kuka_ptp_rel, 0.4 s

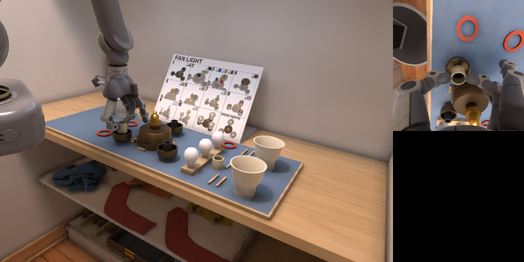R joints -27 30 4 125 -13 26 1, 440 224 73, 4 2 -100, 88 48 4, 28, tips 0 -27 157, 30 99 175, 0 25 159, -30 95 176. Torso joints 790. Base. Camera 77 -646 440, 57 73 -38, 80 -60 6

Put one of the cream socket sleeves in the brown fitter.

PTP_REL {A1 -0.18, A2 1.35, A3 -0.23, A4 -0.13, A5 0.14, A6 -1.41, A7 0.56}
GRIP(13.4)
